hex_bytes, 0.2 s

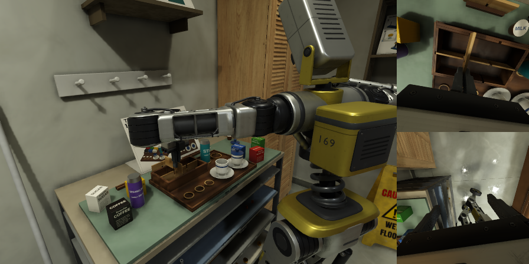R 638 304 962, 0 100 0, 81 0 -58, 110. L -108 393 770, -2 100 2, 71 0 71, 4. Base. Camera 501, -1 31 95, 100 4 0

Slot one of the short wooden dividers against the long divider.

80080080080080080000B7F57FA84A7FD824800F6F800800800
